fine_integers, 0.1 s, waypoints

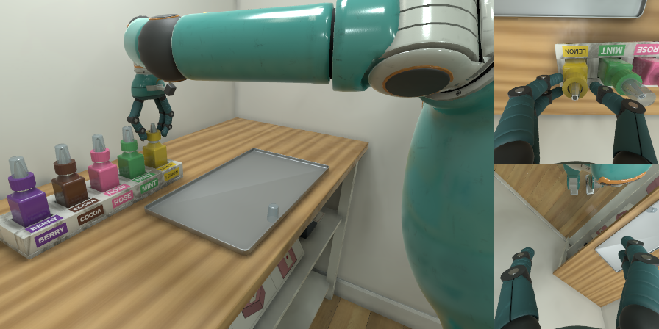R 294 -84 1161, 0 0 -100, 0 100 0, 126, tips 0 -75 146, 12 74 147, -12 74 147. L 549 516 931, 0 1 -100, -61 79 1, 39, tips 0 28 145, 12 -28 147, -12 -27 146. Base. Camera -246 528 1170, 87 -30 -39, -31 -95 3
29361,-8380,116079,-24,-31393,-13,12610,0,-7488,14559,1152,7363,14674,-1152,7363,14674,54921,51607,93112,-10174,29702,101,3879,0,2843,14532,1152,-2772,14703,-1152,-2722,14645,0,0,0

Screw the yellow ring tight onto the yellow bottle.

29301,-8304,116110,-28,-31423,-26,12610,0,-7487,14560,1151,7360,14675,-1152,7360,14675,54921,51607,93312,-10160,29704,101,3391,0,2443,14533,1151,-2272,14603,-1151,-2322,14645,45,8,-5
